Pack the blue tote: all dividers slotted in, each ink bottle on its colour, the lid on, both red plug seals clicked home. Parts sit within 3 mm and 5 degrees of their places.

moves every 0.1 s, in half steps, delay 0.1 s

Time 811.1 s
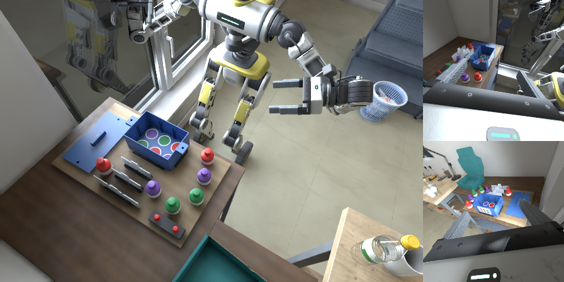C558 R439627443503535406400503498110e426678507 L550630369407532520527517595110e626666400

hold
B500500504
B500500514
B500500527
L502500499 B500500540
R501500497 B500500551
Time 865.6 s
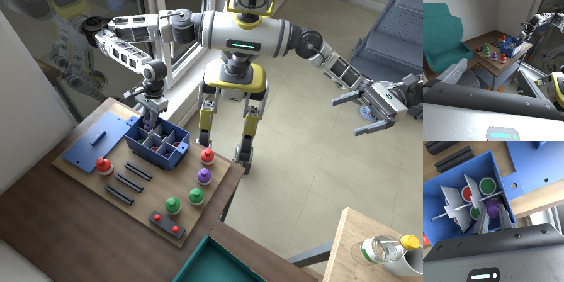C558 R452689384480594474422500562024e408638445 L597630353407532480485517597110e654666412

hold
hold
R500484500
R500456500
R512442493500496500500
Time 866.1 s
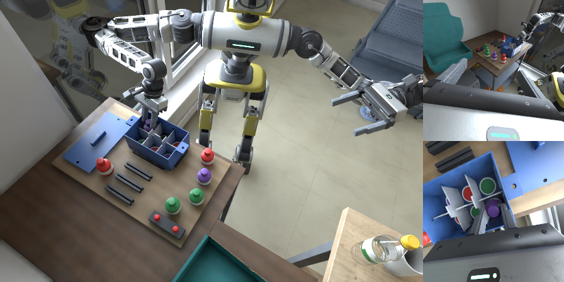C558 R452686384480595475422500562032e408637444 L597630352407532480485517597110e654666412

R534448482500488500500e506486455
R555468470501478502514e513492430
R573488460501468502500e521500417
R586498455502464499500e530502408
R589500452502464499500e540502407
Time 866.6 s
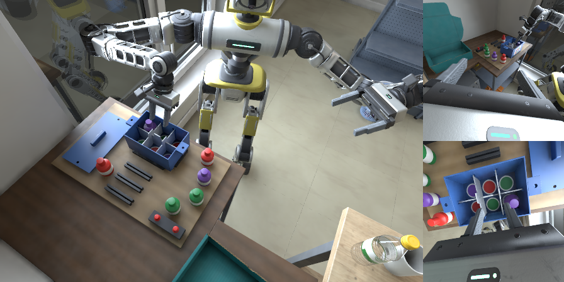C558 R466677376485595472411499546046e411635430 L597630352407532480485517597110e654666412

R590500451502464499500e546502411
R591500453501462497500
R589502454501462497500
R589502454499464498500
R584500458499464498500
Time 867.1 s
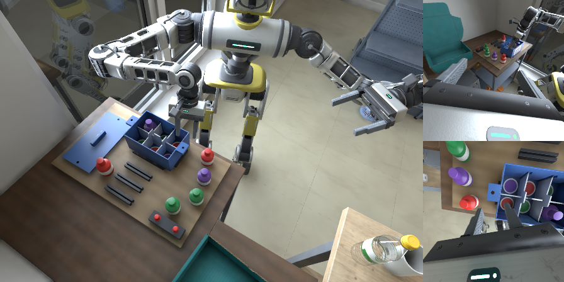C558 R490677363496595470401500512046e424636406 L597630353407532480485517597110e654666412

R572500465500464500500
R554508472500472500500
R539520478499486498500
R523522489
R509512496
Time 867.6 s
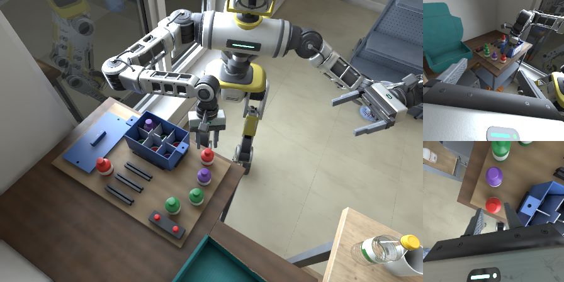C558 R506680355504596471401500489046e437638395 L597630352407532480485517597110e654666412

hold
hold
hold
R500516500
R498530501
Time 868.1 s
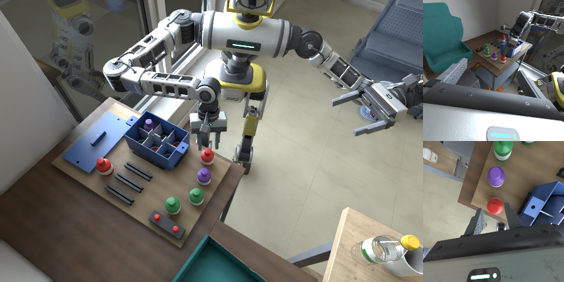C558 R507681355504595470401500489046e437638394 L597630353407532480485517597110e654666412

R498536501
R500532500
R500524500
R500514500500502500467
R500506500
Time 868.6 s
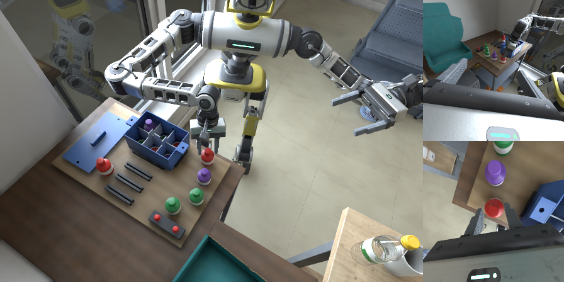C558 R507689355504595470401500489046e437643395 L597630352407532480485517597110e654666412

R500504500
hold
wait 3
R500480500e499482498
R500452500
R496426501
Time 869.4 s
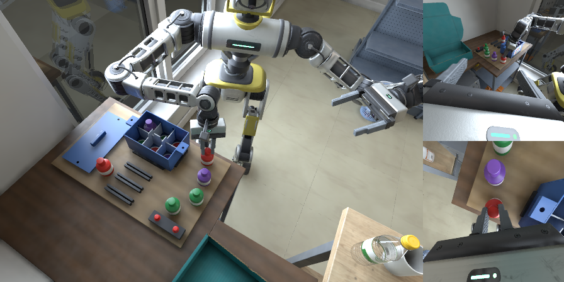C558 R507688355503595470401500490023e437642395 L597630352407532480485517597110e654666412

R487412505
R473412513
R457422521500504500500
R438444529500510500500
R423466535500516500500
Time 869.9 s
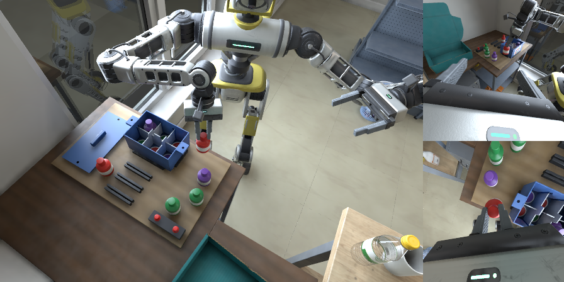C558 R501666358503595470400500491023e433631397 L598630352407532480485517597110e654666412

R416486538500518500500
R418498537500516500500
R438504529501510502500
R462506519501504502500
R482504509
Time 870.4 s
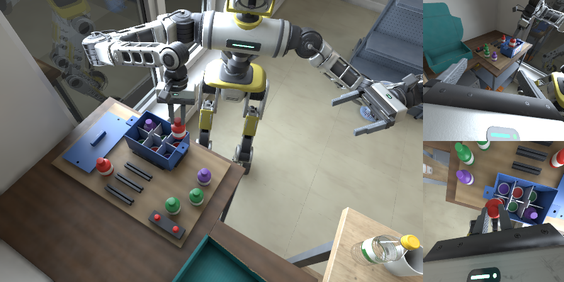C558 R480662367499595470400501504023e419631414 L597630353407532480485517597110e654666412

hold
hold
R502500499
R502504499
R502524499
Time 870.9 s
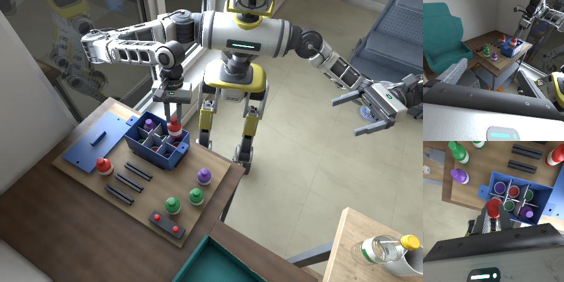C558 R478663368499595470400500505023e417631416 L597630352407532480485517597110e654666412

R502546499
R500560500502500499500
R500564500e494518511
R500564500
R500560500
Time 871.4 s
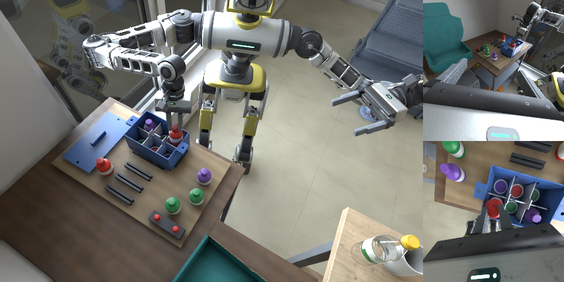C558 R478675368499596471400500505023e417636418 L597630352407532480485517597110e654666412

R500550500
R500538500
R501524502
R501512502
R500506500
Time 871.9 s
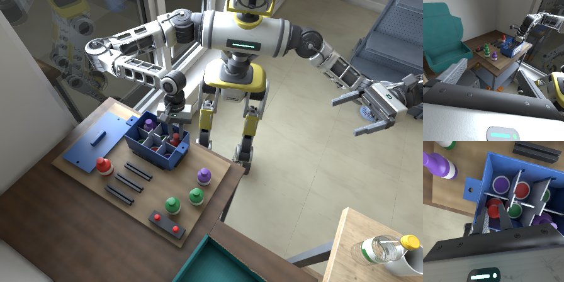C558 R479688368499596471400501505023e416641419 L597630352407532480485517597110e654666412

hold
R500502500
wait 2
R500502500500500500510
R500502500500502500509
hold
